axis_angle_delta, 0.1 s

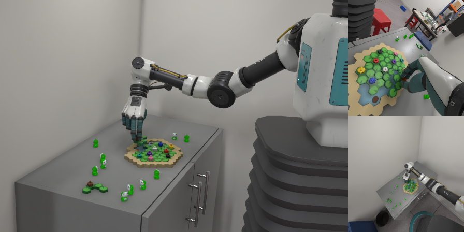R 505 -380 56, 0 1 -100, 10 99 1, 8, tips 16 36 125, 24 57 125, 7 61 126, -10 42 56, -22 42 51. Base. Camera 390 1076 607, 0 -95 -31, -100 -2 7

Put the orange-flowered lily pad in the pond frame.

position: 0.2 0.5 -0.8; rotation: -0.16 0.00 0.99 4.1; gripper: 0.0; thumb: 0.1 1.2 -0.4; index: -0.1 -0.5 -0.1; middle: 0.0 -0.8 -0.3; ring: -0.1 0.0 0.1; little: 0.0 0.0 0.0
base: 0.0 0.0 0.0
